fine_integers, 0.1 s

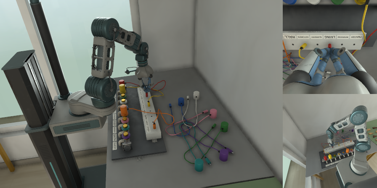R 428 134 101, 6 0 -100, 73 68 4, 2, tips 0 -9 161, 10 0 160, 0 11 161, -10 0 161. Base. Camera 291 -1046 782, 7 85 -52, 98 -14 -10
42834,13438,10056,12346,28311,362,164,0,-922,16069,1011,0,16038,0,1142,16065,-1050,0,16059,0,0,0

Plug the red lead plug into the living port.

42721,13349,8649,12362,28289,323,0,0,262,15490,-432,0,15299,0,-393,15304,485,0,15292,0,0,-1
